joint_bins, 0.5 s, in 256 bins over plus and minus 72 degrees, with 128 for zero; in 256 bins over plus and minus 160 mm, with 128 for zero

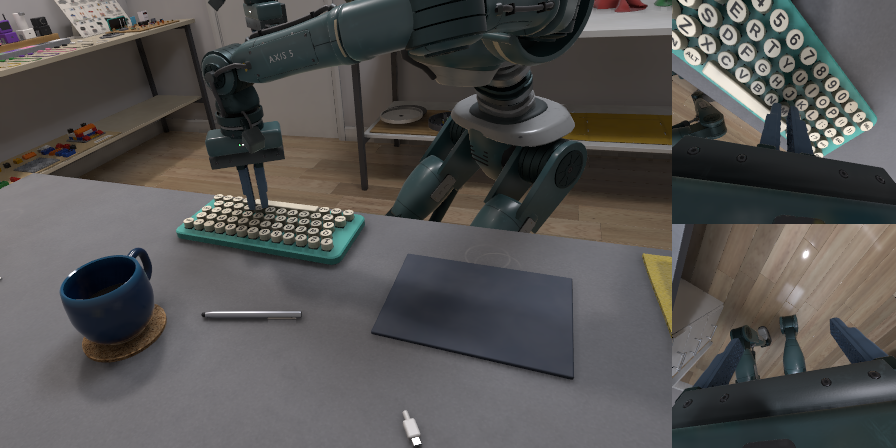R joints 108 46 -88 116 -72 98 -109, 382 -166 186, 0 0 -100, 0 -100 0, 110. L joints 99 27 -108 82 100 -77 127, 527 132 45, 1 -1 -100, 96 -27 1, 9. Torso joints 251. Base. Camera 647 794 385, -30 -80 -52, -91 41 -10

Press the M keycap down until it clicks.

128 128 128 128 128 128 128 255 127 128 128 128 128 129 128 1 128 128 128 128
